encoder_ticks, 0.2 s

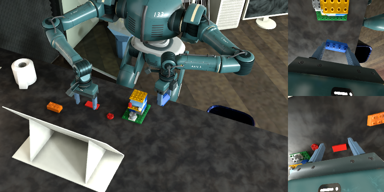R joints 83 32 -90 92 -96 86 59, 490 -130 67, 0 0 -100, 0 -100 0, 75. L joints 90 55 -89 125 91 -91 -33, 367 197 128, 0 0 -100, -98 21 0, 62. Torso joints 286. Base. Camera 1390 462 1169, -67 -24 -70, -37 93 4
2990,2417,1024,3092,952,3028,2723,75,3076,2672,1031,3466,3080,1015,1677,62,286,0,0,2048

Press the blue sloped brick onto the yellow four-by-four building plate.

2983,2488,1026,3081,952,3020,2642,75,3076,2639,1040,3465,3086,1007,1902,53,286,0,0,2048
